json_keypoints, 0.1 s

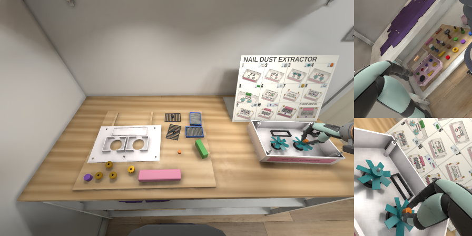R 455 -516 859, 0 0 -100, 98 22 0, 3, tips 13 28 104, 14 49 105, 5 38 53. L 70 331 469, 0 0 -100, -100 0 0, 81, tips 13 10 103, 18 -89 104, 3 -89 105. Base. Head 0 38. Camera 173 -1 1312, 66 0 -75, 0 -100 0
{"right": {"points": [455.3, -516.3, 978.7, 444.1, -518.9, 858.6, 466.6, -513.8, 858.7], "thumb": [13.1, 27.6, 104.4], "index": [13.6, 48.8, 105.3], "middle": [5.3, 37.7, 53.2]}, "left": {"points": [70.3, 330.5, 589.2, 19.6, 330.9, 469.4, 120.2, 330.9, 469.1], "thumb": [12.7, 10.3, 103.3], "index": [17.8, -89.0, 104.3], "middle": [3.4, -89.5, 105.3]}, "base": [0.0, 0.0, 0.000], "head": [0.000, 0.662]}

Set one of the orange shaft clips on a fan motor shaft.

{"right": {"points": [456.0, -516.1, 979.6, 446.4, -518.3, 859.6, 465.9, -513.9, 859.6], "thumb": [13.1, 28.6, 104.4], "index": [13.6, 47.8, 105.3], "middle": [5.3, 37.7, 53.1]}, "left": {"points": [70.4, 330.5, 589.3, 19.7, 330.9, 469.4, 120.3, 330.8, 469.1]}, "base": [-0.1, 0.2, 0.000]}
